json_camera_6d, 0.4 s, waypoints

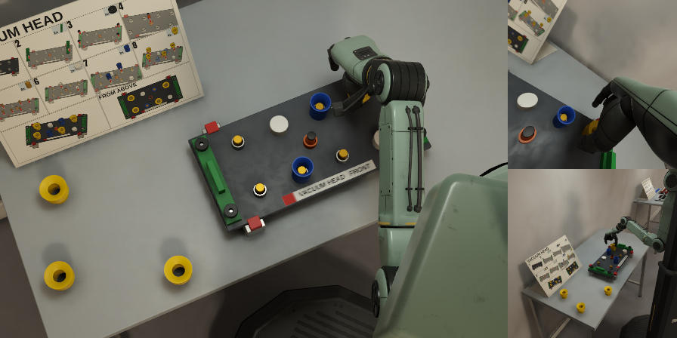R 177 -167 1405, 0 33 94, -33 -89 31, 49, tips 19 9 149, 20 102 150, 8 52 87, -13 49 78. Base. Camera 2245, 1 -33 -94
{"arm": {"position": [0.177, -0.167, 1.405], "rotation": [-0.945, 0.308, -0.110, -0.327, -0.893, 0.309], "gripper": 0.049, "thumb": [0.019, 0.009, 0.149], "index": [0.020, 0.102, 0.150], "middle": [0.008, 0.052, 0.087], "ring": [-0.013, 0.049, 0.078]}, "base": [0.000, 0.000, 0.000]}

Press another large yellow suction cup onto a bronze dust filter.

{"arm": {"position": [0.036, -0.126, 1.381], "rotation": [-0.895, 0.418, -0.157, -0.446, -0.846, 0.291], "gripper": 0.050, "thumb": [0.019, 0.009, 0.149], "index": [0.020, 0.103, 0.150], "middle": [0.008, 0.052, 0.089], "ring": [-0.013, 0.049, 0.080]}, "base": [0.000, 0.000, 0.000]}
